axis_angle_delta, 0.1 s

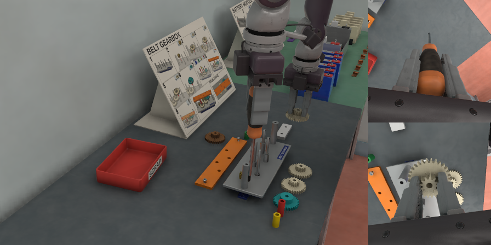R 327 -77 997, 1 0 -100, -100 2 -1, 26. L 323 355 1181, 0 0 -100, -53 85 0, 30. Base. Camera 127 1055 1541, 38 -79 -47, -90 -45 2

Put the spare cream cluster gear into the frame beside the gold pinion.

right position: 1.3 5.4 0.1; rotation: 0.25 -0.12 0.96 1.6; gripper: 0.0
left position: 0.0 0.0 0.0; rotation: -1.00 0.00 0.00 0.2; gripper: 2.1
base: 0.0 0.0 0.0
